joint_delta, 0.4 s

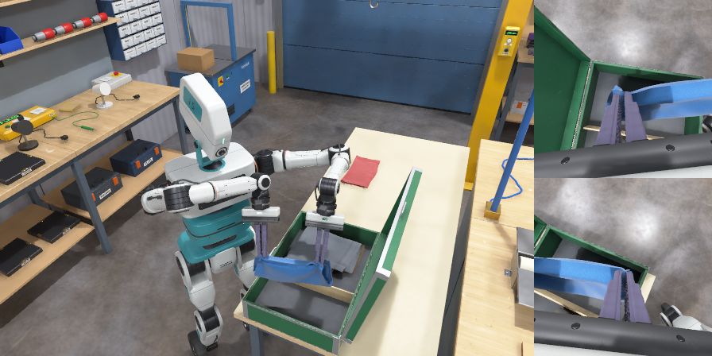R joints 123 -3 -98 100 -79 93 140, 391 30 293, 39 -23 -89, -64 -76 -8, 6. L joints 104 55 -89 104 -81 73 11, 524 186 292, 31 -33 -89, -64 -77 6, 7. Torso joints 397. Base. Camera 1300 -420 1319, -73 39 -57, 49 87 -4

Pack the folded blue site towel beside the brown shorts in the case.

R490422496391532524542499 L493480494413553517345498 B500500500
